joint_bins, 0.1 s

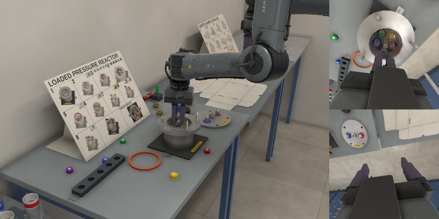R joints -40 12 -7 138 31 -98 -18, 200 -270 1100, 0 0 -100, 0 -100 0, 94. L joints -9 12 -18 92 -40 -77 -14, 318 158 930, 0 0 -100, -96 -29 0, 15. Torso joints 726. Base. Camera -163 1182 1510, 42 -80 -43, -88 -47 1

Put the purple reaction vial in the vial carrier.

128 128 128 128 128 128 128 255 130 130 124 123 132 132 128 26 128 128 128 128
